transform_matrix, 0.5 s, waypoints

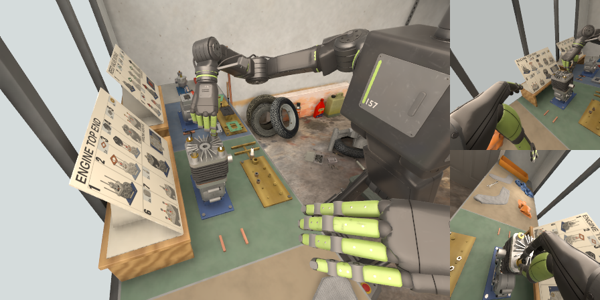R 501 -191 258, -1 0 -100, 38 93 0, 0, tips 13 35 124, 17 57 125, 6 44 71, -10 40 63, -21 39 57. L 411 231 358, 4 -51 -86, -88 38 -27, 96, tips 8 30 114, 22 -117 119, 4 -118 124, -14 -119 117, -38 -123 85. Base. Camera 610 320 623, -20 -73 -65, -95 30 -4
right matrix: -0.926 0.378 -0.005 0.501 0.378 0.926 0.001 -0.191 0.005 -0.001 -1.000 0.258; gripper: 0.000; thumb: 0.013 0.035 0.124; index: 0.017 0.057 0.125; middle: 0.006 0.044 0.071; ring: -0.010 0.040 0.063; little: -0.021 0.039 0.057
left matrix: -0.464 -0.885 0.039 0.411 -0.772 0.383 -0.507 0.231 0.433 -0.266 -0.861 0.358; gripper: 0.096; thumb: 0.008 0.030 0.114; index: 0.022 -0.117 0.119; middle: 0.004 -0.118 0.124; ring: -0.014 -0.119 0.117; little: -0.038 -0.123 0.085
base: 0.000 0.000 0.000

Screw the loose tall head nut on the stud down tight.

right matrix: -0.711 0.703 -0.008 0.501 0.703 0.711 0.004 -0.191 0.009 -0.003 -1.000 0.258; thumb: 0.021 0.064 0.110; index: 0.022 0.027 0.110; middle: 0.006 0.044 0.066; ring: -0.010 0.041 0.057; little: -0.021 0.040 0.053
left matrix: -0.465 -0.884 0.040 0.411 -0.772 0.383 -0.507 0.231 0.433 -0.267 -0.861 0.358; ring: -0.014 -0.120 0.117; little: -0.037 -0.124 0.085
